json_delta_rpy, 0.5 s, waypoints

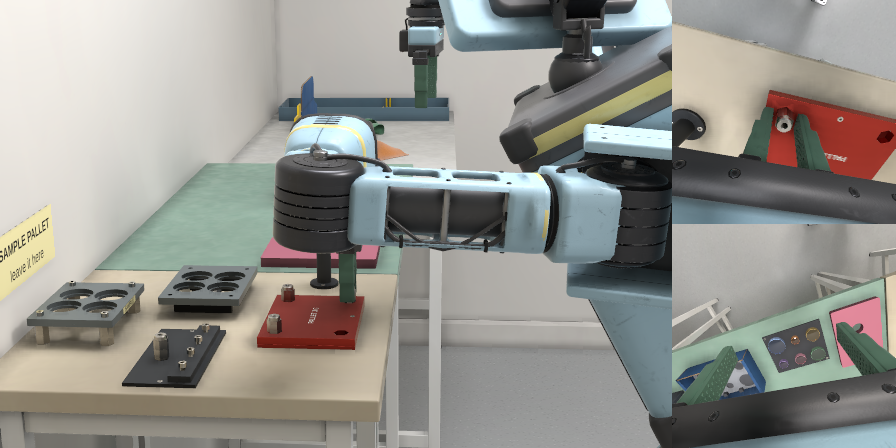R 375 -398 247, 0 0 -100, 0 100 0, 110. L 426 31 32, 0 -1 -100, -13 99 -1, 25. Base. Camera 127 1398 511, 22 -94 -26, -98 -22 -2

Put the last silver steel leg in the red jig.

{"left": {"position": {"x": 6.3, "y": 7.2, "z": 20.6}, "rotation": {"roll": 0.0, "pitch": 0.0, "yaw": -0.8}, "grip": 0.23}}
